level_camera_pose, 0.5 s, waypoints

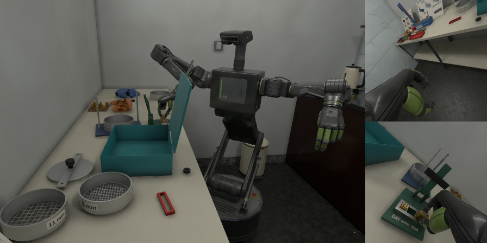R -98 425 1272, -17 99 0, -97 -17 -15, 4, tips 16 33 124, 16 59 125, 7 45 63, -10 43 56, -22 42 51. L 514 364 795, 0 100 0, 45 0 89, 40, tips 15 -19 125, 24 -74 126, 6 -74 125, -10 -40 66, -21 -39 60. Base. Camera 477, 1 34 94, 100 -3 0
R475606568483599500403483485004t500500500i500500500m500500500r500500500l500500500 L628591449500600500545500589040t500500500i500500500m500500500r500500500l500500500 B500500500

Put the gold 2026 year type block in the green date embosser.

R475608568483599500403483485000t502517494i502484494l500499501 Ll501501499
